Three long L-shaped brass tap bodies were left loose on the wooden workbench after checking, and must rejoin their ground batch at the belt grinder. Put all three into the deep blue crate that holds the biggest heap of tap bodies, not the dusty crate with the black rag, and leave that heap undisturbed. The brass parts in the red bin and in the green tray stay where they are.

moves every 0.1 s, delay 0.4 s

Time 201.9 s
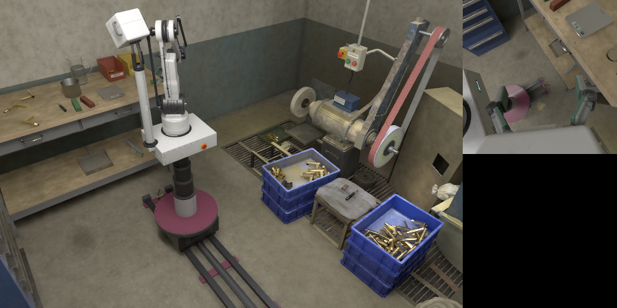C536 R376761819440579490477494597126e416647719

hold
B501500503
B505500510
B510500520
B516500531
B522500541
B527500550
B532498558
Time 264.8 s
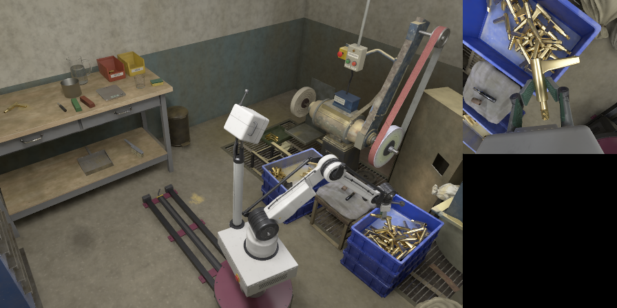C536 R738906631521597514486517402025e628777591

R506562505501500501500
R503560503
R501556501
R500551500
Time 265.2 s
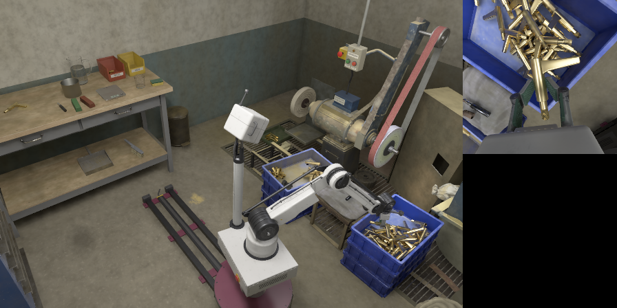C536 R743928634519597515484518403025e638795594

R500542500
R500533500
R499526500
R499522500500500500517
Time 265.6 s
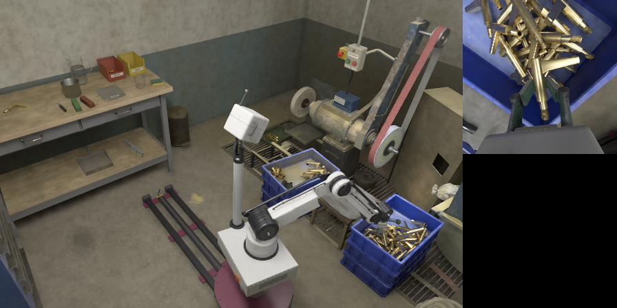C536 R744946635518597516484519403025e644809596

R500515500
hold
hold
hold
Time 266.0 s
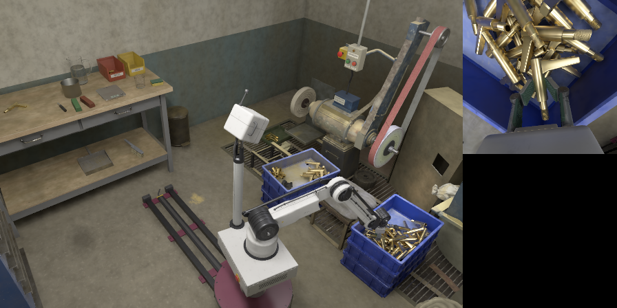C536 R744956635518597516484519403027e646817597

hold
R500489499
R500477499
R500463499
R500454500
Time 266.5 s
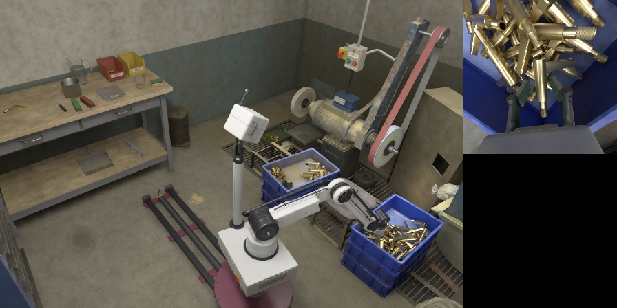C536 R744958635518597516484519403042e646819597

R500444500
R499435499
R496429498
R493427497499499499500
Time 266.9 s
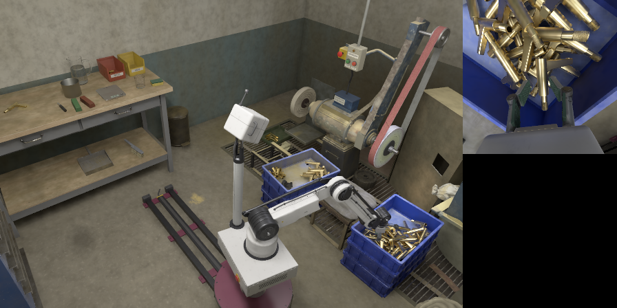C536 R744949634518597516484519403042e644811596

R488427495498498498500
R484428493498498498503
R480429491498497497500
R479430489498497497500
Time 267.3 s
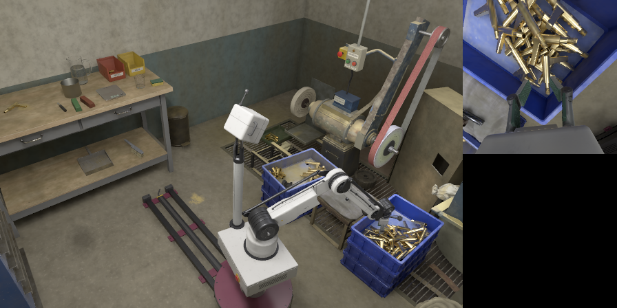C536 R743928634518597516484519403042e638795594

R478430489497497497500
R477430489497497497500
R477430489497497498500
R477430489497497498500
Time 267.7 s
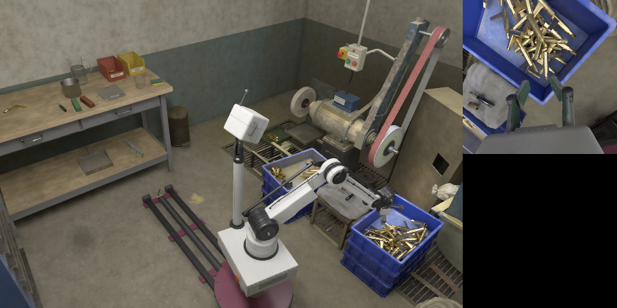C536 R738905632521597514487517402045e628777591

R477430489497497498503
R477430489497496497500
R477430489497496497500
R477430489497496497500
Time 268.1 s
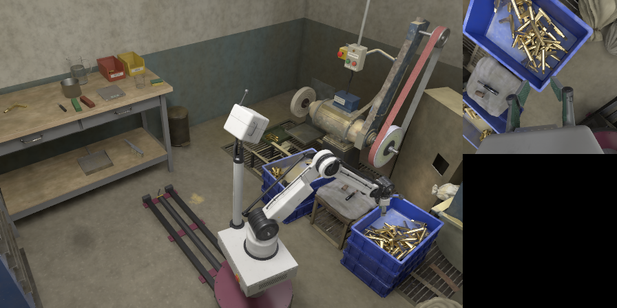C536 R732886629523597512490514401045e617765588

R477430489497497497500
R477430489497497497500
R477431489497497497500
R477431489497497497503
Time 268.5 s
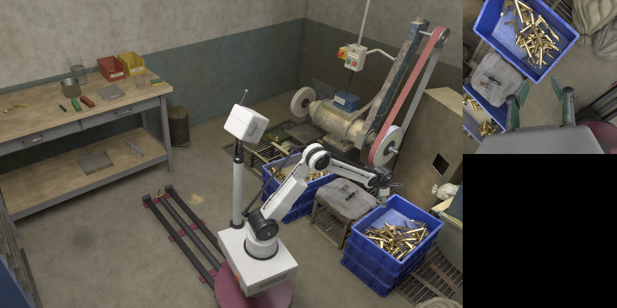C536 R723861625525596509495511401048e599749583

R477430489497497497500
R477430489497497497500
R477430489497496497500
R478430489497496497500
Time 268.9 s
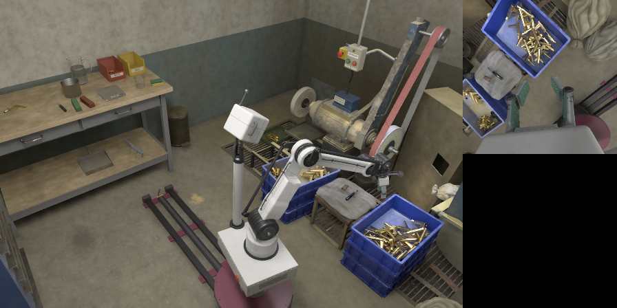C536 R716838621528596507499507400051e584741578

R478430488
R478431489498497498503
R480436489498497498500
R482443491497497497500
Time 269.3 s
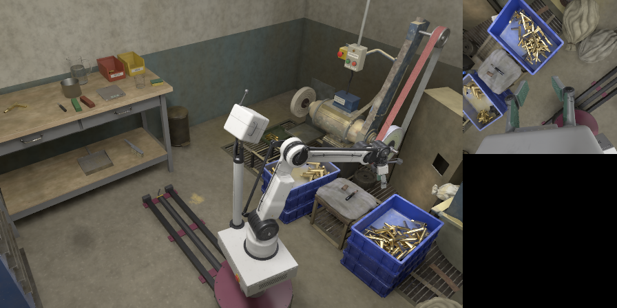C536 R709816618531595505503504400051e570736574

R486454493
R489464494
R493478496499499499500
hold
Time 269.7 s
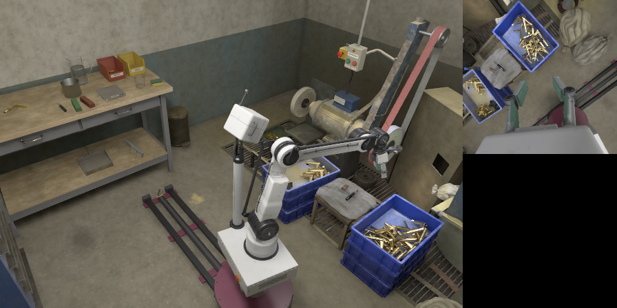C536 R702795615533594504506502400054e561734570

hold
hold
hold
B499501502
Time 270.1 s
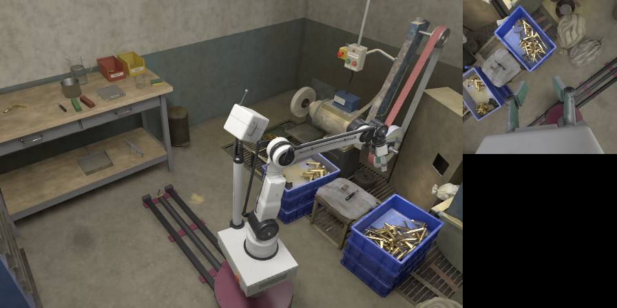C536 R699786613534594502508500400054e557733569

B499504507
B498510515
B497515524
B496521532
B496526540
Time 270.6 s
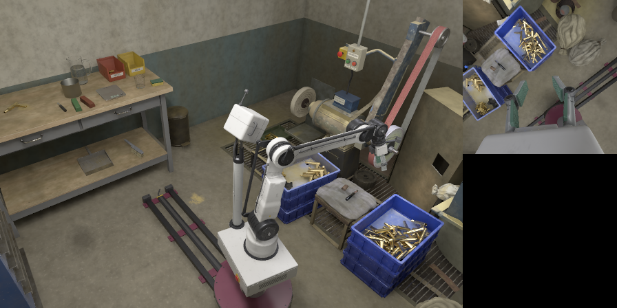C536 R698786614534594503509500400054e556733570

B495532547
B495538554
B496543560
R500500501 B498549566
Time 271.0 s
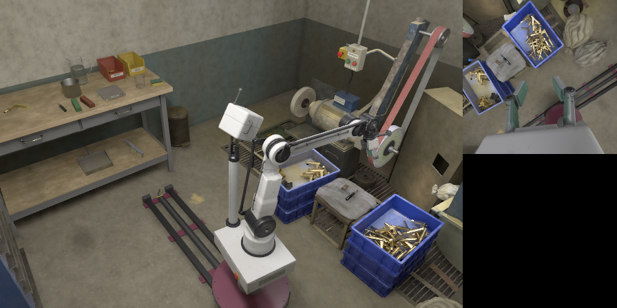C536 R688786635534594505517500401054e551733578

B501553572
B503558577
B506562581
B511565584
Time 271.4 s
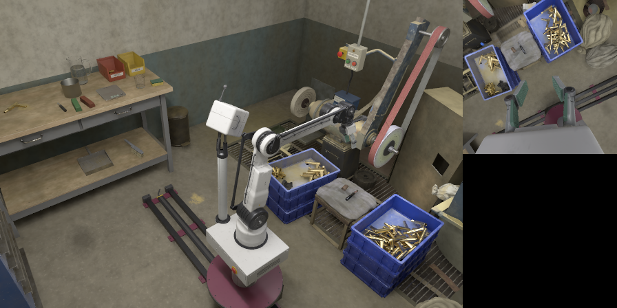C536 R665786674532594511533500406054e539733595

B515567586
B519567587
B524567588
B528565589
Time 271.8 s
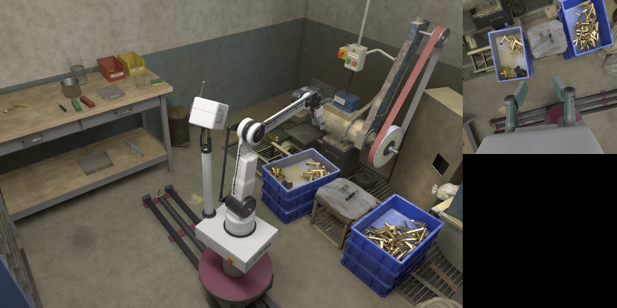C536 R626786725529594518554499416054e521733619

B531563588
B534559587
B537554584
B538549581
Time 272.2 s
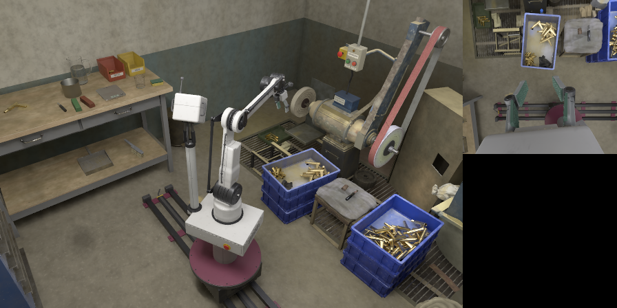C536 R574786774524594524573499431054e499733646

B538544577
B537538573
B536532567
B533527561
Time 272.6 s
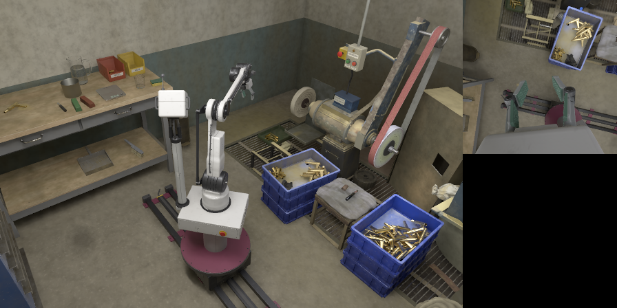C536 R521786812517594529587499451054e478733670

B530523555
B527519549
B523514541
B519511533
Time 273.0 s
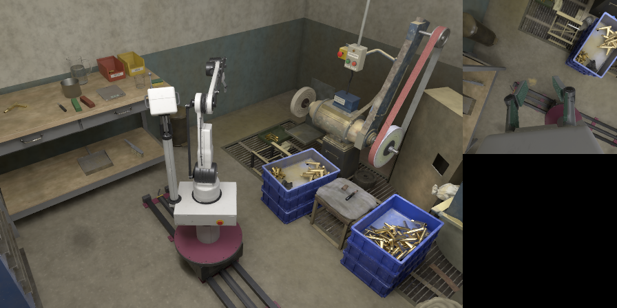C536 R476786835511594532595499469054e462733687

B514508525
B509505517
B505502508
B503501504
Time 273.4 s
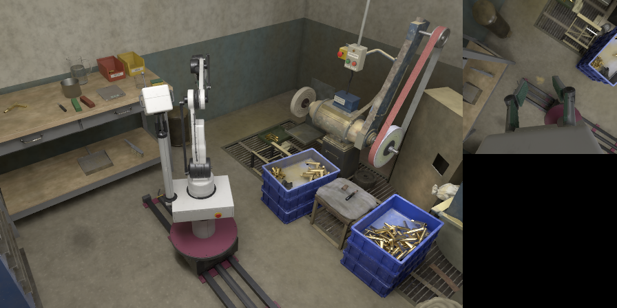C536 R448786844507594533598499481054e452733696

B504502508
B508504516
B514507525
B520509532
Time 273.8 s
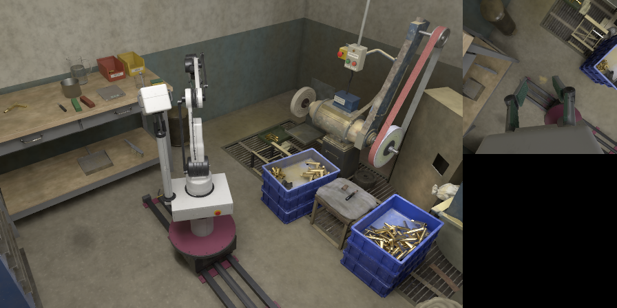C536 R441786847506594534599499484054e450733698

B525510540
B529512547
B534513554
B540513561
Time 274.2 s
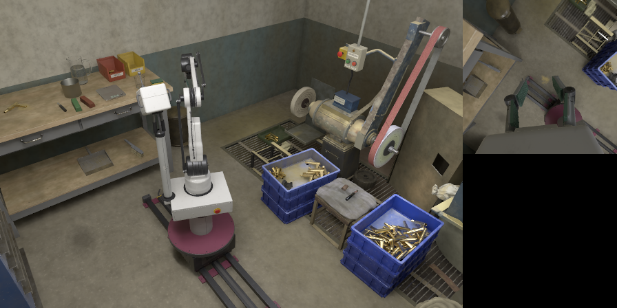C536 R426786850504594534600500490054e445733702

B545513566
B550512571
B555510576
B559508580
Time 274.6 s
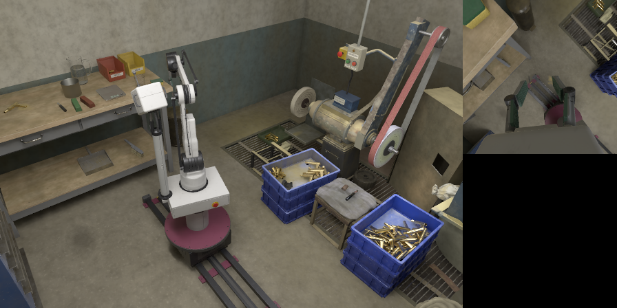C536 R394786857499594534600500505054e433733713

B563505584
B566501586
B568497588
B569493589
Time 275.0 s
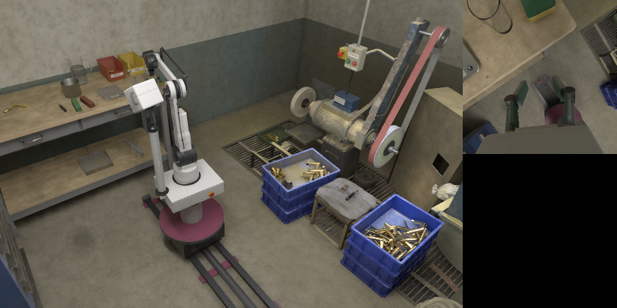C536 R346786861492594533597499526054e416733729

B569489589
B567485588
B564480587
B561477586
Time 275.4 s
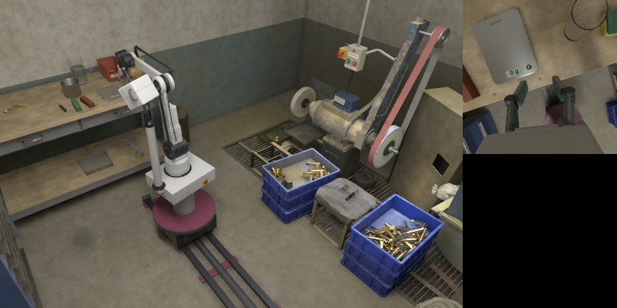C536 R296786858484594530587499549054e395733748

B557475584
B552473580
B547472575
B542472571
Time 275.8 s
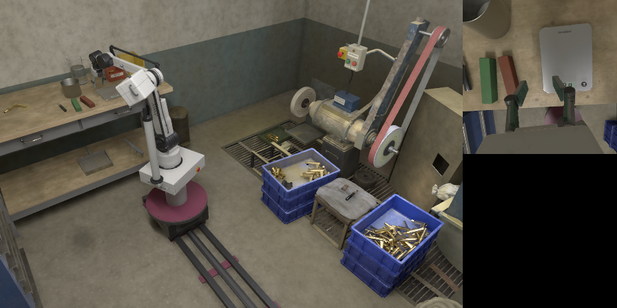C536 R252786848477594525572499569054e376733766

B536473566
B530474560
B518483553
B507493547
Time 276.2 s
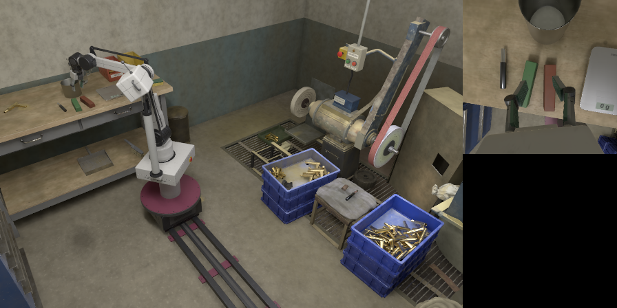C536 R221786833472594520555499583054e360733780

B500501540
B499501532
B499500524
B500500516
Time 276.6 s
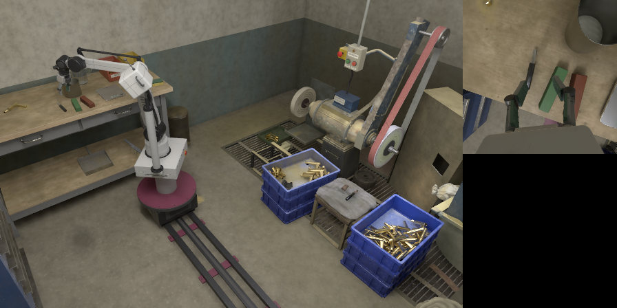C536 R207786816469594515542499591054e353734786

B501500508
hold
hold
hold
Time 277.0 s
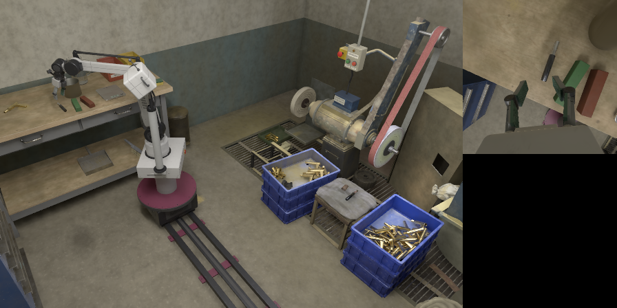C536 R206786803468594512535499594054e353733784

R488502503500500501500
R475503506501500503500
R457506510502500505500
R446507513502500506500
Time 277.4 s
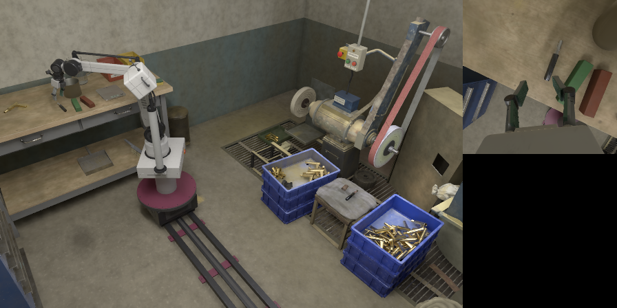C536 R206786803468594512534500594054e353733784

R436509515503500507500
R429510517503501508500
R426510517503501509500
R425510517503501509500
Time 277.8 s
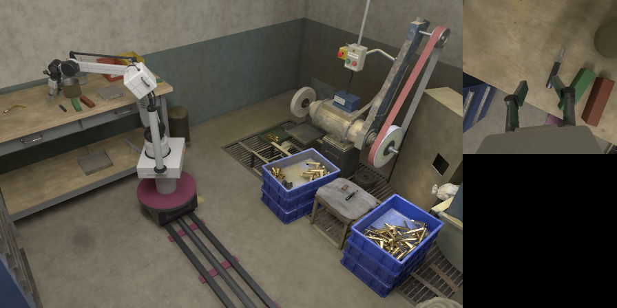C536 R195787805464592513534500594054e345735785

R424508517503500509500
R424507517503500509500
R424506518503500508500
R425505518502500508500
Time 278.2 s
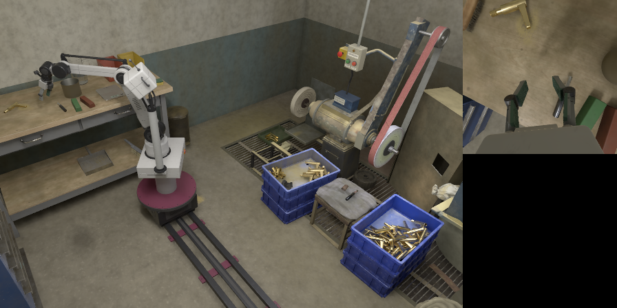C536 R173790811457589517535500594054e327740787

R430504516502500507500
R437502515502500506500
R449501512
R460501509501500504500
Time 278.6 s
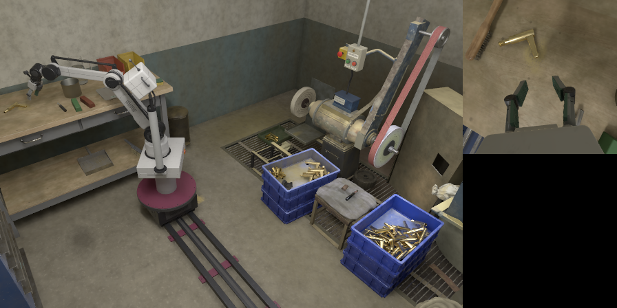C536 R149792817450585519535500594054e306751790

R475500506
hold
hold
hold
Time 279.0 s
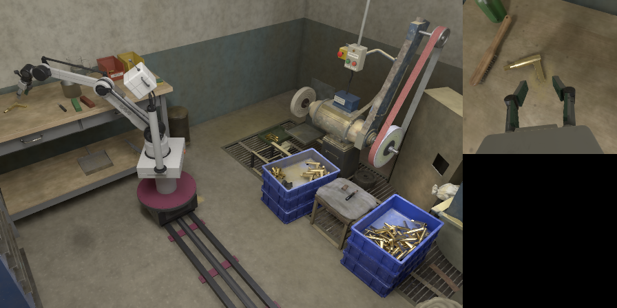C536 R131793821447582520535500594054e289766793

hold
R498508501500500499500
R495516502500500497500
R493524503499500496500
R492527503499500496500
